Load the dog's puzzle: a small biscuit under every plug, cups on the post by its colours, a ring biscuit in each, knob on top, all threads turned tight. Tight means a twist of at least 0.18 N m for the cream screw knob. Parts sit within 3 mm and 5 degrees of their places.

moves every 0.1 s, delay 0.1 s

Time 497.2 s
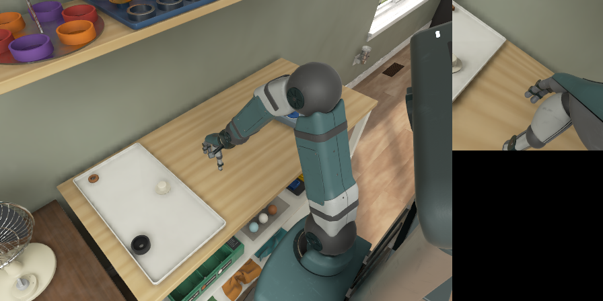C547 R483702431495600497447500585081t515499625i524595625m506595625e537582365

R464502455499488501500
R464502454499487501500
R465501454499487501500
R465501454499488501500
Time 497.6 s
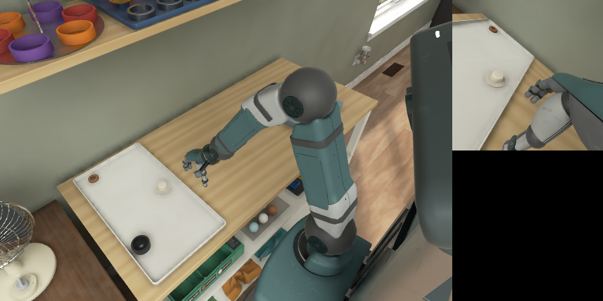C547 R468703412495600495432500573081t515499625i524595625m506595625e534581360

R465502454499488501500
R464502454499487501500
R464502454499487501500
R465503454499488501500
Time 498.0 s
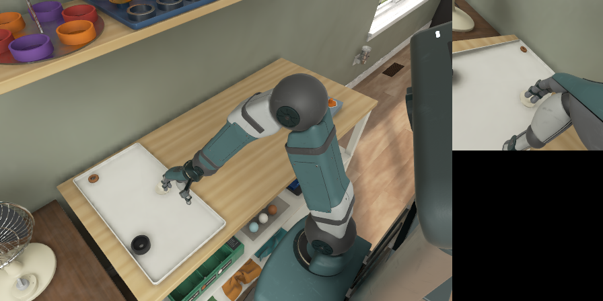C547 R454704393495600494420500560081t515499625i524595625m506595625e529582355

R465505454499488500500
R465506454499488500500
R466507456499489501500
R468508459499491501500
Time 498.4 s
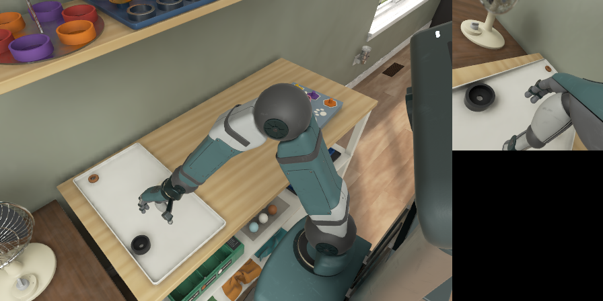C547 R440706375496600492410500544081t515499625i524595625m506595625e521584351

R475509468499493501500
R482509477499495500500
R490506487
R496502495500499501500
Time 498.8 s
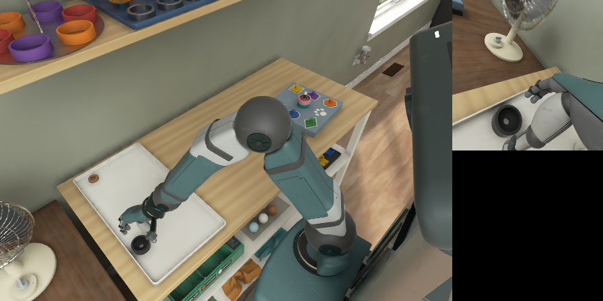C547 R430709361497600491406500534081t515499625i524595625m506595625e513588348

hold
hold
R500507500t500503500i500494500m500495500
R501515500
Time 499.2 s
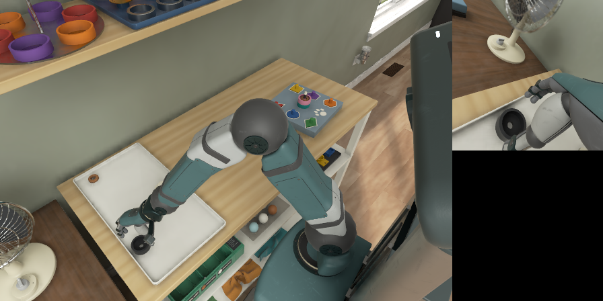C547 R429710360496599491406500533081t515499625i524595625m506595625e512588348

R500519501t500503500m500495500
R500519501t499503500i500494500m500495500
R500514500t499503500i500494500m500495500
R501510500m500495500
